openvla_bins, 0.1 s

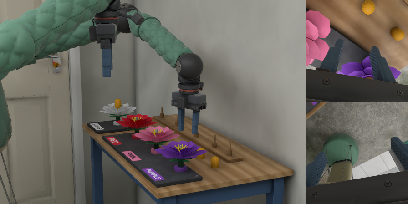R -120 -88 1357, 1 98 21, 4 21 -98, 110. L 117 88 1690, -1 98 22, 74 15 -66, 46. Camera 565, -1 -98 -21

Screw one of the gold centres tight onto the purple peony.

128 128 128 128 128 128 255 143 133 120 128 126 128 107
